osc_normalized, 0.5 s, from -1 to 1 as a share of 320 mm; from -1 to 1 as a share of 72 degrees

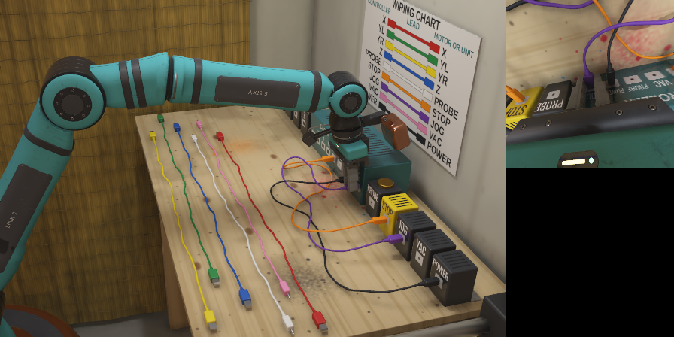R 945 20 889, 15 1 -99, -10 99 0, 16. Camera 517 -1138 1587, 15 87 -48, 99 -17 0

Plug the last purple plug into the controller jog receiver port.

[-0.001, 0.002, 0.001, 0.000, 0.000, 0.000, 0.44]
